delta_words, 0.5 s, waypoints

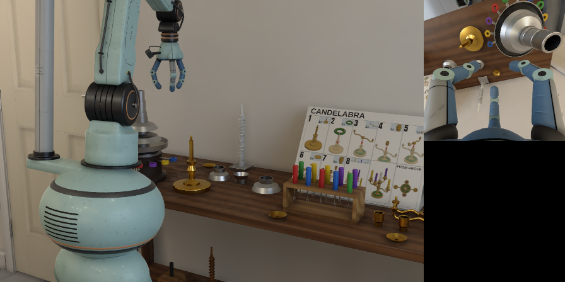R -144 286 1984, -1 100 1, -26 -2 96, 61, tips 0 -38 147, 33 19 147, -33 19 147. Base. Camera 626, 0 24 97, 100 0 0

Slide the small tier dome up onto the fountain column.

R right 164 down 106 near 50 tipnear 1 cw 1 open 1t500500500i500500500m501499500 B500500500
